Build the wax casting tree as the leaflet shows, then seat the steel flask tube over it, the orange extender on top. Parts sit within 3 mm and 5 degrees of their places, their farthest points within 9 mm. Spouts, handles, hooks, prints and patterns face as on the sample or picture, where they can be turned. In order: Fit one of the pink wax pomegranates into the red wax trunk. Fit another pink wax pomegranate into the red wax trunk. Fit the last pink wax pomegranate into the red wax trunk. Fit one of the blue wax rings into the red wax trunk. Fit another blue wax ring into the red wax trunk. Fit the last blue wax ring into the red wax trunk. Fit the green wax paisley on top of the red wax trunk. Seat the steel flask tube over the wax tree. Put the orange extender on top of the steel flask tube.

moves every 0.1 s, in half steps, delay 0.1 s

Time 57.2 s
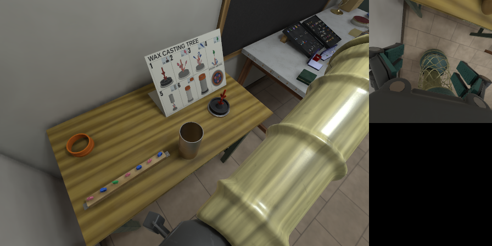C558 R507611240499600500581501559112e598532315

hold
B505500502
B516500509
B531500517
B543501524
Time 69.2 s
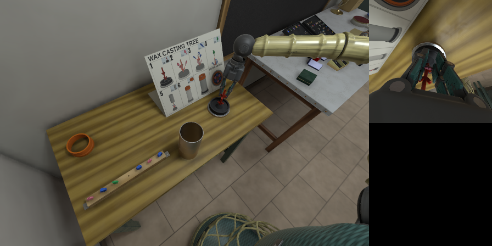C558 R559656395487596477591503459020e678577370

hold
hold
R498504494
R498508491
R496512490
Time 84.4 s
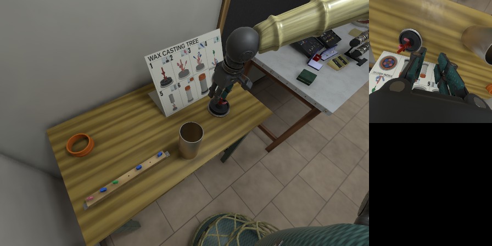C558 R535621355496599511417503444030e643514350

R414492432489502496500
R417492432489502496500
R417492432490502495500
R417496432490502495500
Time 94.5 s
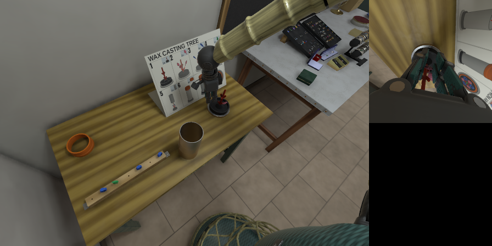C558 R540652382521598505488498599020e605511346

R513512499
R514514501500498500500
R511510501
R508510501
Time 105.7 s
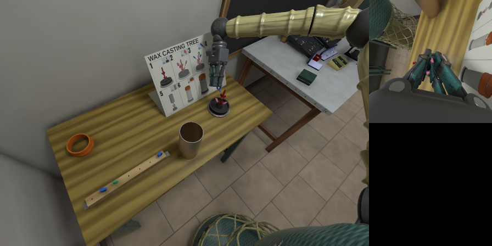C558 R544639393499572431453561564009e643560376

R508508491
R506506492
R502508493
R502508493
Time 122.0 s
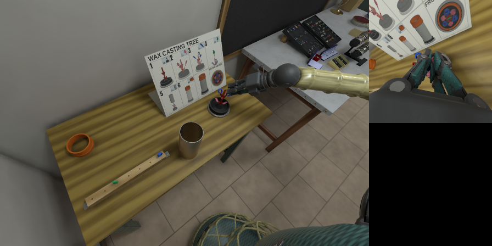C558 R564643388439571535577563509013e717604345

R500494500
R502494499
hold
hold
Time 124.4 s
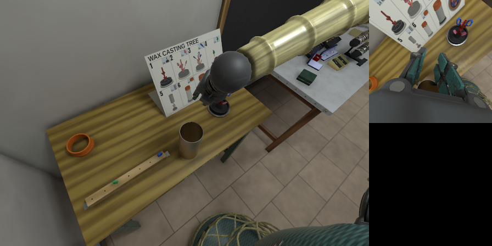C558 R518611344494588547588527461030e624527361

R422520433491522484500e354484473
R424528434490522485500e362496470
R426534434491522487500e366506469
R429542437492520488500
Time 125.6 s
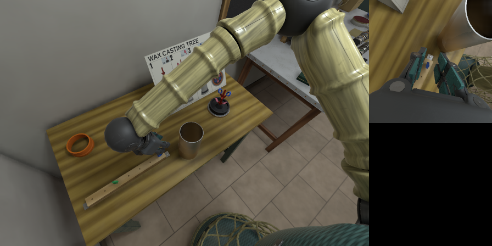C558 R485646315529591531572501431030e562540349

hold
hold
R500498500
hold
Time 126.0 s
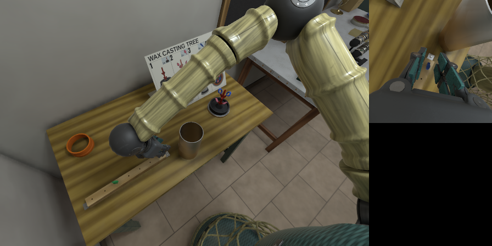C558 R485651315528591531572501431030e560543350

hold
hold
R503500500
hold
hold
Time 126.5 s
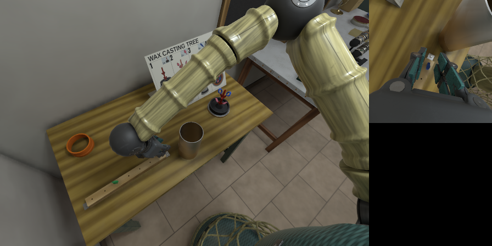C558 R485651315528591531573501431030e561543350

hold
R499514496500502500500
R499528496500504500500
R499534496
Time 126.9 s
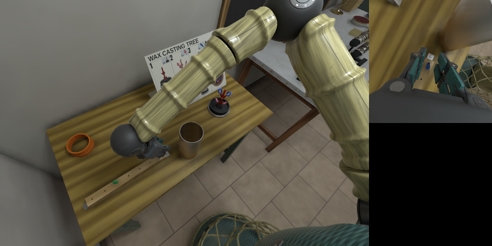C558 R485653314528591531572501430030e560543350

R500530497
R502518499
hold
R500500500
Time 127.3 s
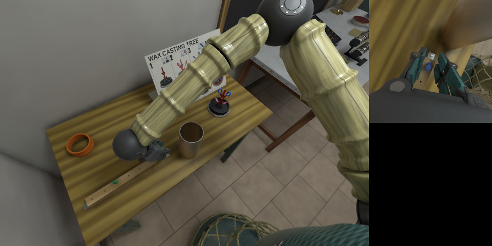C558 R485658314529591530571501430030e558547350

R500500500500500500477
hold
hold
hold
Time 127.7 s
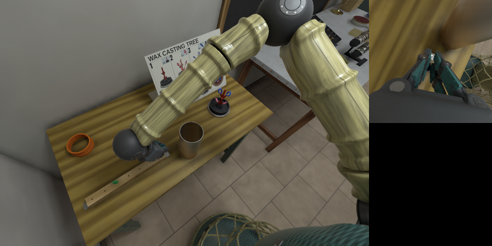C558 R485659314529591530571501430009e558547350

hold
R500500500500500500497
hold
hold
R499478498
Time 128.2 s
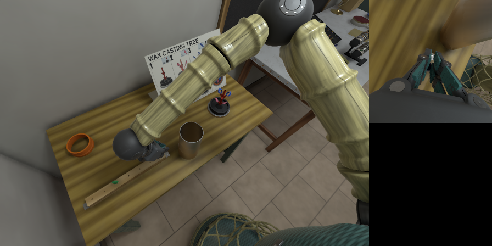C558 R485659314529591530571501430009e558547350

R499452498e518482503
R500424500e527468500
R503406500
R501394502500502500500
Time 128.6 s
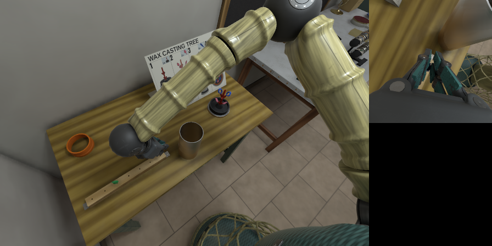C558 R485649314529591530571501430009e561543350

R507392505500504500500
R519394515504510502500
R532402528508516503500
R547418541512522505500
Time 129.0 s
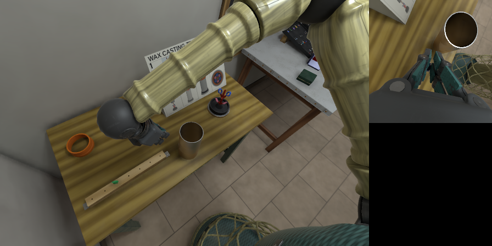C558 R488623317529591531567503426009e574527348

R560432551514528507500
R564452555515532508500
R566468557518534508500
R566482557519534507500
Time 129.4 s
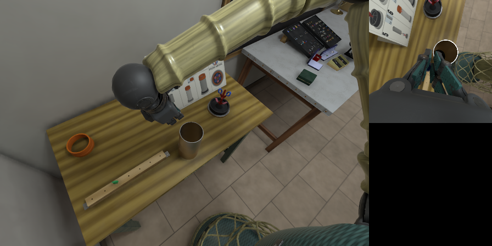C558 R500611326530590533552514416009e588520349

R567492555518534505500e562488510
R567500555518534505500e555496511
R564508555520534504500
R563518554520532501500
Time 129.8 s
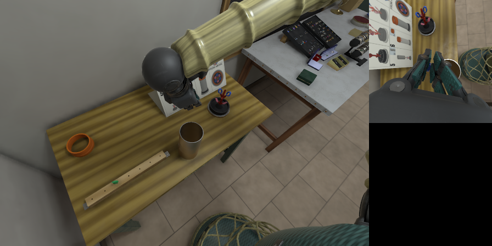C558 R516609340535586537525529408009e605517351

R562524552518532500500
R560532551518534500500
R562540549518534500500
R561546548520532498500
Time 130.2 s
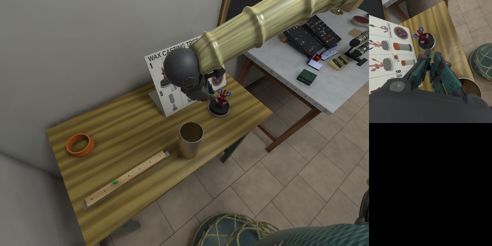C558 R528613350543582538504540409009e610517353

R558548548520532498500e510518515
R558550548520532498500e507522517
R558554548520532498500e507522517
R551552543517528498500
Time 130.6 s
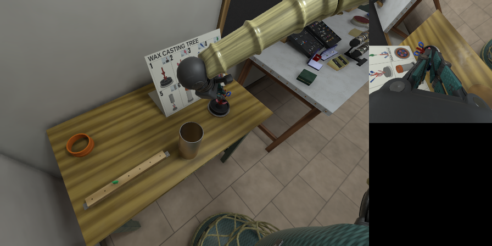C558 R541624361553576538483553417009e613520356

R542546535514522498500
R525542523509514498500
R513538512504506499500
R505524506
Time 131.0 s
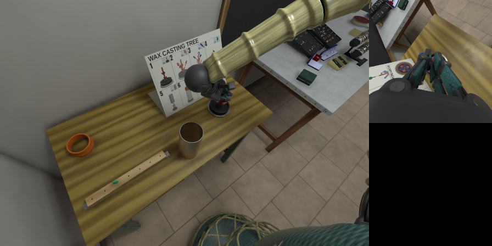C558 R551635369560572535470561427009e614525359

hold
R499498498
hold
hold
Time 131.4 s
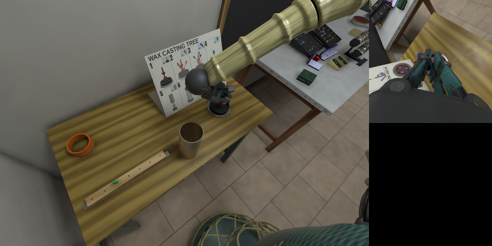C558 R551638370561571535469562428009e613526360

hold
R504506502501500502500
R505514506
R507516508
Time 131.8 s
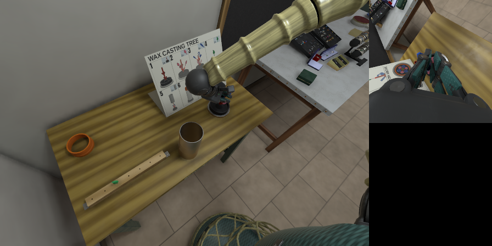C558 R552639371560571536469562428009e613526360

R504512507498500501500
R502510506
R504508505
R503506503
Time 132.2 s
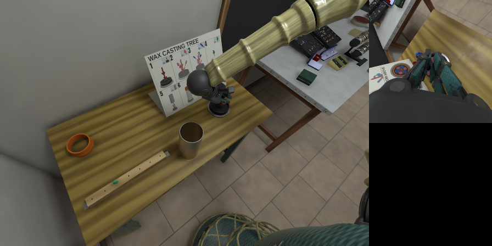C558 R553641372560572535469562428009e614528361

hold
hold
hold
R501504502
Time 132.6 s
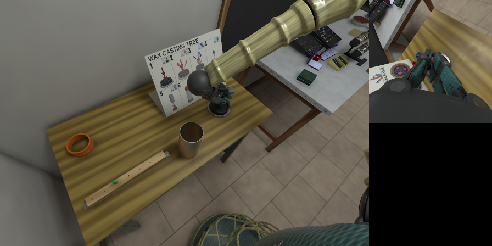C558 R553642373560572535469562428009e614529362

R502508506
R502510509
R502510509
hold
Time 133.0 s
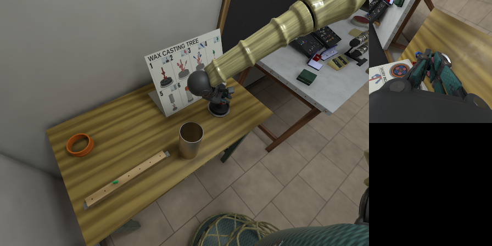C558 R553643373560572535469562428009e613529362

R502508506500500500507
R502506506
R502502506
hold
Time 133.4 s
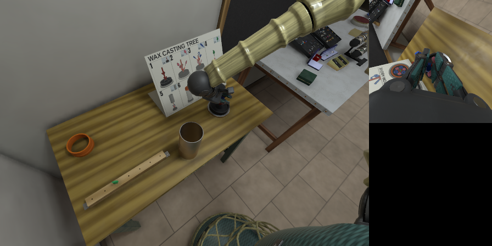C558 R554644375560572535469562428016e614530362

hold
hold
hold
hold
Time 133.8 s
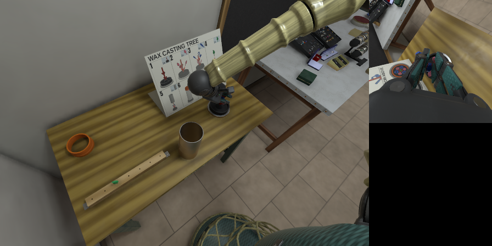C558 R554644374560572535469562428016e614529362

hold
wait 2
R495488494
R488478486500500500512
R474474480498498501500
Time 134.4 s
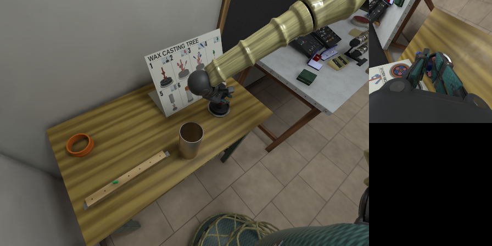C558 R553642374560572535469562428016e613528361

R458478476497496503500e478494493
R431488476494490502500e455502494
R408500474489484502500e437510494
R397506473487480503500e428514494
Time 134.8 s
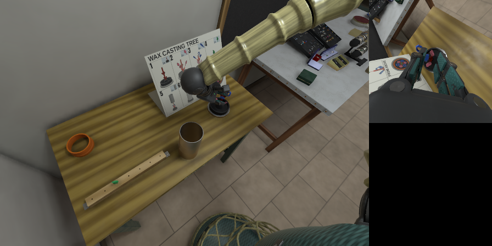C558 R541638369557574536472558424028e604528360

R396508472487480503500e428516494
R393508472486480505500
R394510473486480505500
R394510473486480505500
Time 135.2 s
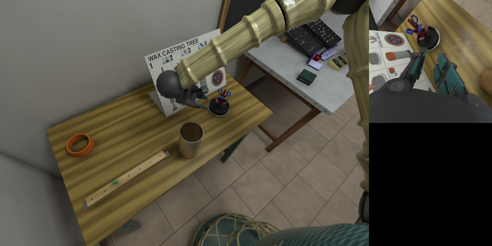C558 R518640363549579536482549415028e588532358

R396510469486480505500
R398510462486480505500
R399512455486478505500
R404510446486478505500
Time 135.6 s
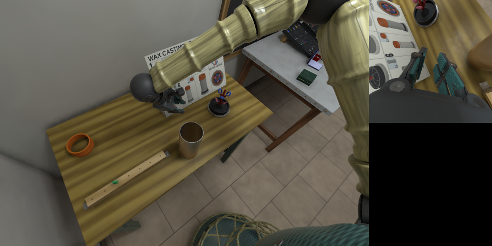C558 R495642355542584534495540408028e573537354

R411510437484478503500
R417510429484478503500
R423512421486478502500
R433512415484478500500e446528478
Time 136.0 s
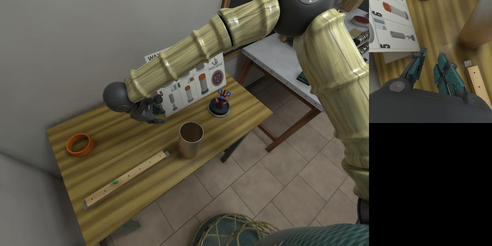C558 R478644343536588531508530405028e562541350

R439510410484478500500e450526477
R447508406484480500500e451522474
R453508403486482499500
R456510401486482499500
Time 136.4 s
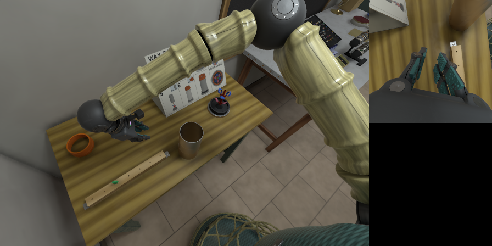C558 R464646324532591526523519405028e550547344

R457510399486480499500
R457508402486480499500
R459510405486482499500
R463512415487484498500
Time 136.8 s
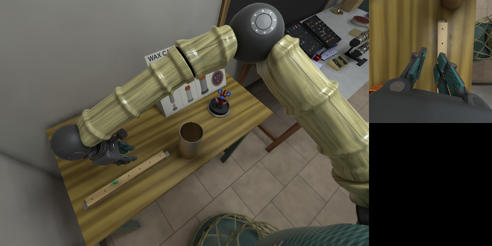C558 R454648299530593520539508408028e536552334

R469512431490486498500
R479518452492492499500
R489522472496496501500
R495514488
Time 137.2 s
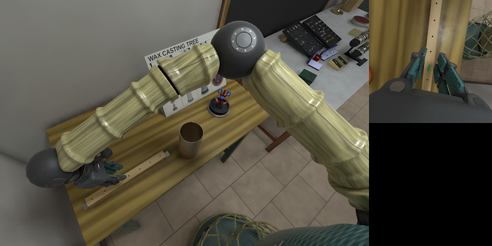C558 R448652286529594517547501412028e530557329

hold
hold
hold
R500512500499498496500
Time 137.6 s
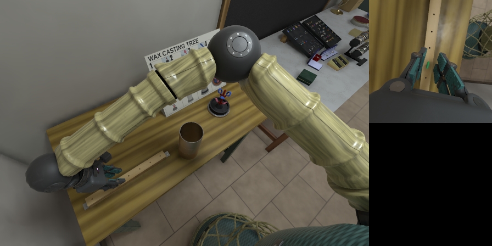C558 R447653285529594517547501412028e530557329

R500522500499496493500
R498528501500498494500
R498526501503500497500
R500524500
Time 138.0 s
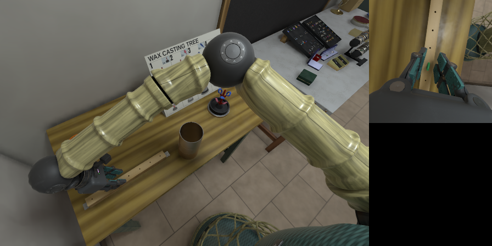C558 R447658285532593517548499412028e528561328

R502522499
R500514500
hold
hold
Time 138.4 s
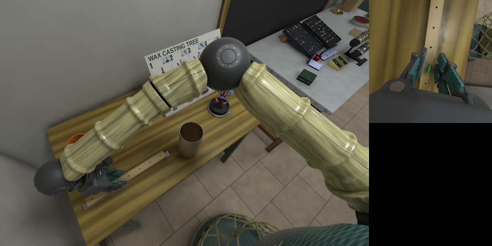C558 R447662285532593518548500412028e526563328

R502498499500500500472
hold
hold
hold
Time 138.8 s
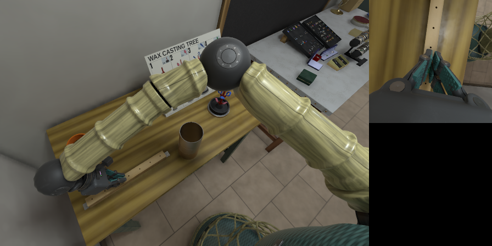C558 R447662285532593518548500412005e526563328

hold
hold
R500480500
R504460507
R521452530500498500500
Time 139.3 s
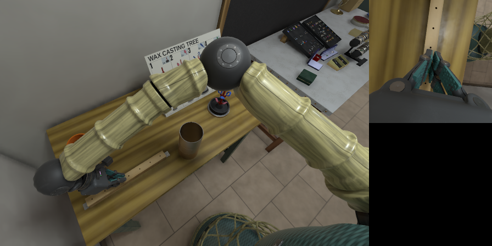C558 R447659285532593518548500413004e527560328

R540452555
R552454571497498500500
R557458577497498500500
R559462579500498500500
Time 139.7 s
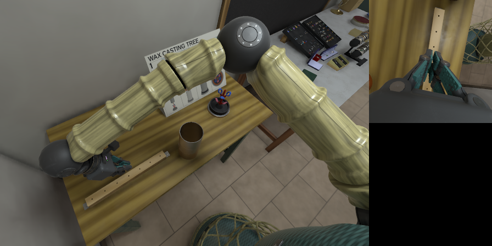C558 R455650296531593518550500413004e537554336

R559466579500496500500
R559466579
R559466579499498498500
R559466579
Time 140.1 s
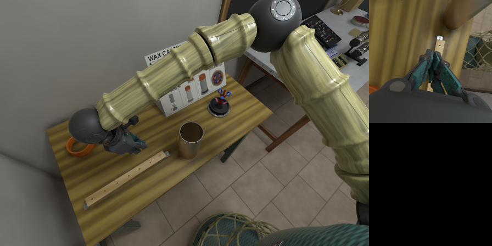C558 R468642313530594518552500414004e554548348

R560466580502498499500
R563468578502496499500
R566470575500496500500
R569472573e588494537
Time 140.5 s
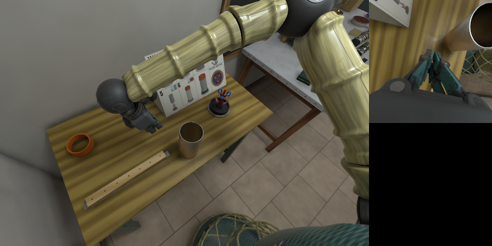C558 R483634333530594518554499416004e577543359

R572474570500498500500
R575478570499496498500
R576480566
R579482563500498500500
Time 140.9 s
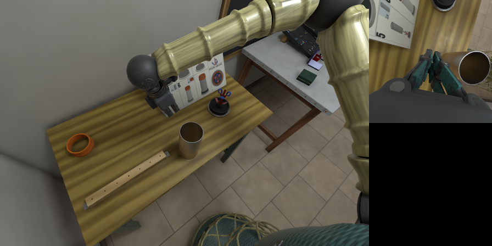C558 R499629348529594518556499417004e597542366

R582484561500498500500
R585486558500496500500
R587490557e597512516
R587490554502498499500e600516514
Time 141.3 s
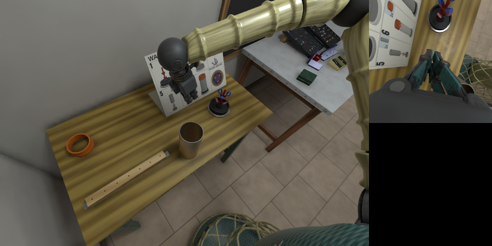C558 R518626362527594519558499418004e619543370

R589492553500498497500
R590490554499498498500
R589490553500498500500
R586494550500496500500
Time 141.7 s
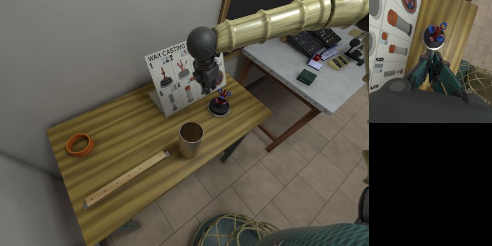C558 R535624372527594519559499419004e636546371

R581498546
R569500543e574530496
R557506535500498497500e560532498
R536518519e534522499
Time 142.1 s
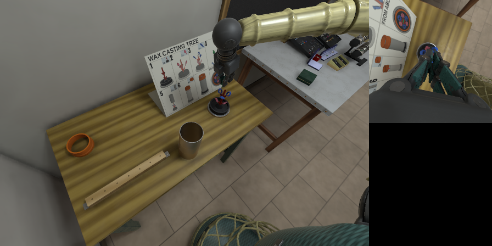C558 R553623383526595519560499420004e656552370

R515526508
R503518500
R500506500
hold
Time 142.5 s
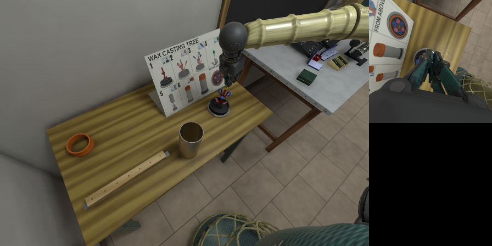C558 R558628386527594519561498421004e660555370

hold
R497506497500500503500
R495514497500502506500
R497516497
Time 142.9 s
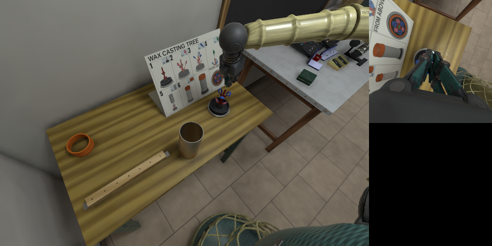C558 R558628386527594519561499421004e661556370

R497512497500500503500
R499510498
R499508498
hold
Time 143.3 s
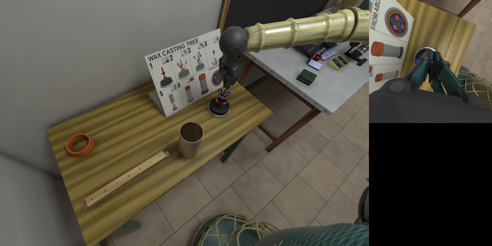C558 R557632386525595519561500420004e661557371

R499504498
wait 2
R499510498
R499516498
R499520498
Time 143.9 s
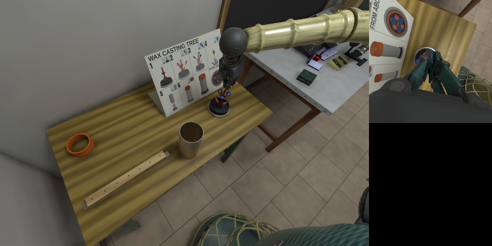C558 R557632386524595519561500420004e661557371

R499522498502500499500
hold
R499514498500500500510
R500508500500500500509
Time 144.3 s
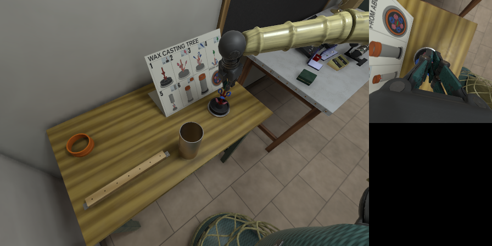C558 R557634386525595520560501420004e661557371

R500504500
R499494498
hold
hold
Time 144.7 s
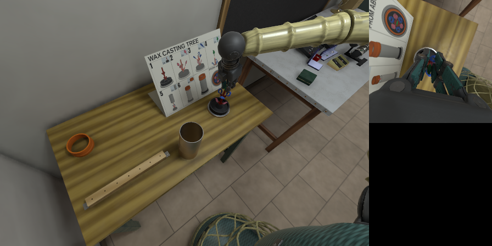C558 R557635386525595520560501420015e661558371

hold
hold
hold
hold
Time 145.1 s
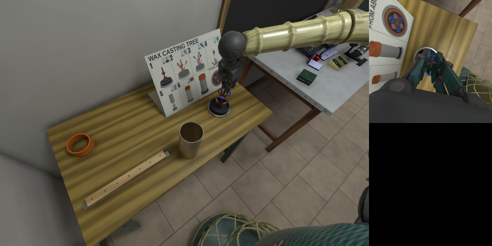C558 R557634386525595520560501420015e661557371

hold
R499480498
R495458491498500501540
R478442469495500504540
R463436445494500505540
